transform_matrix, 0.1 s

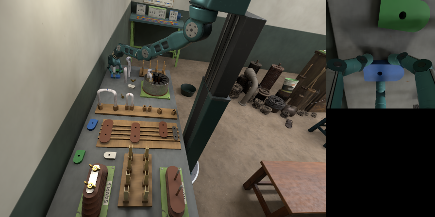R 544 -370 16, 0 0 -100, -92 38 0, 43, tips 0 -24 153, 21 12 153, -37 21 153. Base. Camera 284 804 699, -12 -76 -64, -99 2 16
matrix: -0.382 -0.924 0.002 0.544 -0.924 0.382 0.003 -0.370 -0.004 -0.001 -1.000 0.016; gripper: 0.043; thumb: 0.000 -0.024 0.153; index: 0.021 0.012 0.153; middle: -0.037 0.021 0.153
base: 0.000 0.000 0.000

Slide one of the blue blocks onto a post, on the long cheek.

matrix: -0.382 -0.924 0.002 0.544 -0.924 0.382 0.003 -0.370 -0.003 -0.001 -1.000 0.016; gripper: 0.028; middle: -0.030 0.017 0.153
